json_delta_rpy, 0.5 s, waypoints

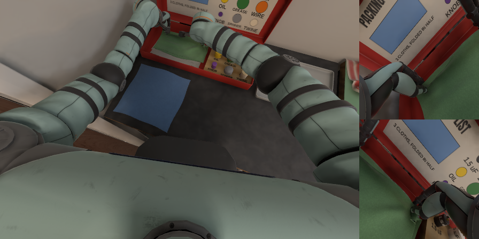R 668 -17 33, 14 -3 -99, 96 -23 14, 0, tips 14 29 104, 18 40 105, 3 37 104. L 710 162 33, 14 -4 -99, -96 23 -14, 0, tips 13 -30 105, 18 -40 105, 5 -43 104. Base. Head 8 66. Camera 110 9 547, 29 6 -96, 14 -99 -2

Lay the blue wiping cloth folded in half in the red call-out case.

{"right": {"position": {"x": 0.1, "y": 0.0, "z": 0.0}, "grip": 0.36, "thumb": {"thumb_x": -1.0, "thumb_y": -9.3, "thumb_z": 0.4}, "index": {"index_x": 0.2, "index_y": 19.7, "index_z": 0.5}, "middle": {"middle_x": 0.7, "middle_y": 22.8, "middle_z": 1.7}}, "left": {"position": {"x": 0.7, "y": -0.7, "z": -0.2}, "grip": 0.36, "thumb": {"thumb_x": 0.1, "thumb_y": 11.9, "thumb_z": -1.0}, "index": {"index_x": -1.2, "index_y": -19.9, "index_z": 0.6}, "middle": {"middle_x": -0.7, "middle_y": -17.6, "middle_z": 1.7}}}
